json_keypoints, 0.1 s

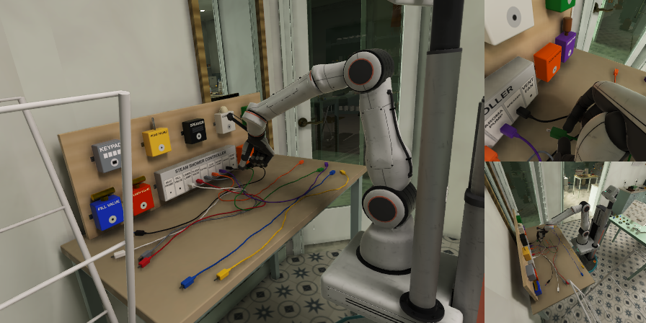R 656 -83 66, 39 24 -89, 15 -97 -20, 1, tips 25 51 154, 26 82 156, 9 65 88, -14 61 79, -31 59 72. Base. Camera -161 821 485, 65 -70 -30, -75 -65 -10
{"arm": {"points": [609.3, -112.1, 172.5, 654.4, -72.7, 68.0, 657.6, -93.5, 63.7], "thumb": [24.7, 50.5, 153.7], "index": [25.6, 82.0, 156.1], "middle": [9.0, 64.5, 88.4], "ring": [-14.3, 61.4, 79.1], "little": [-31.1, 59.3, 71.7]}, "base": [0.0, 0.0, 0.000]}

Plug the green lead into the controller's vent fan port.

{"arm": {"points": [627.5, -141.1, 163.9, 677.4, -108.5, 59.2, 677.5, -128.1, 55.1], "thumb": [26.1, 62.0, 148.6], "index": [27.8, 70.6, 150.1], "middle": [9.0, 64.3, 88.8], "ring": [-14.5, 61.8, 78.7], "little": [-30.3, 59.0, 72.2]}}
